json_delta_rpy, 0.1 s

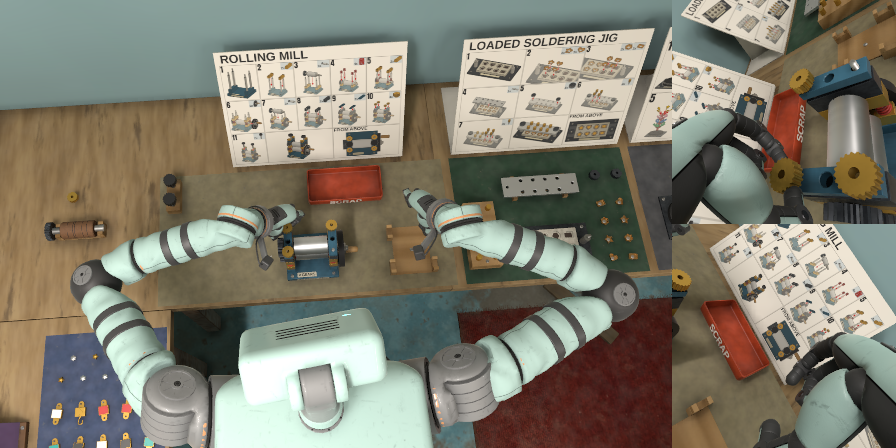R 412 -219 210, -1 0 -100, 93 36 -1, 23, tips 13 15 90, 13 64 92, 5 37 62. L 432 49 139, -1 1 -100, -62 78 1, 10, tips 13 -23 91, 17 -53 91, 6 -38 52. Base. Camera 19 -16 1364, 32 -3 -95, -8 -100 1

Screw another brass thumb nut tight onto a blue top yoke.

{"left": {"position": {"x": -0.2, "y": -0.3, "z": -0.2}, "rotation": {"roll": -0.1, "pitch": 0.0, "yaw": -11.9}, "grip": 0.00, "thumb": {"thumb_x": 0.3, "thumb_y": -2.1, "thumb_z": -1.5}, "index": {"index_x": 0.3, "index_y": 1.5, "index_z": -1.6}}}
